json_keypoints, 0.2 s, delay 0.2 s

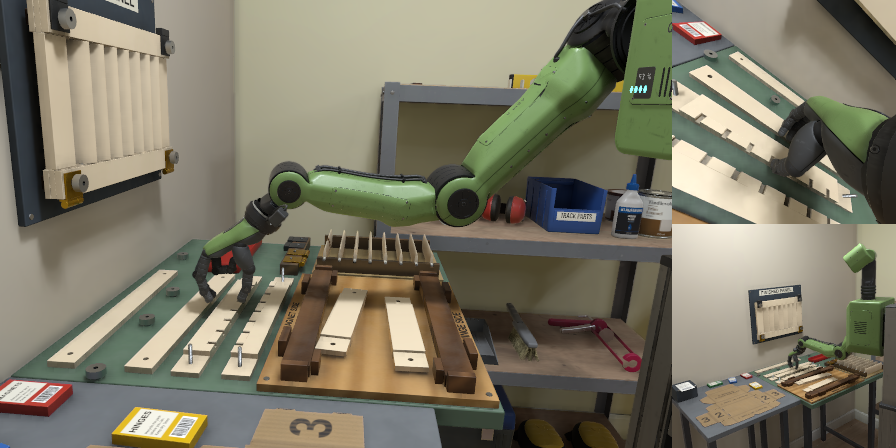R 674 -264 33, 0 -1 -100, 97 -25 0, 39, tips 15 20 124, 23 74 125, 6 74 125, -10 40 65. Base. Camera 654 589 364, -19 -95 -23, -98 19 4
{"arm": {"points": [673.6, -262.9, 152.9, 644.7, -256.8, 32.8, 702.3, -271.9, 33.0], "thumb": [15.2, 19.9, 124.1], "index": [23.3, 74.4, 125.4], "middle": [6.2, 74.4, 124.9], "ring": [-9.8, 40.3, 65.0]}, "base": [0.0, 0.0, 0.000]}

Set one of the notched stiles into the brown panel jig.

{"arm": {"points": [673.5, -263.3, 147.7, 641.7, -256.3, 27.7, 705.1, -272.9, 27.8], "thumb": [15.1, 16.5, 124.5], "index": [23.8, 77.8, 125.4], "middle": [6.0, 76.8, 124.9], "ring": [-10.6, 40.3, 66.1]}, "base": [-0.1, 0.0, 0.000]}
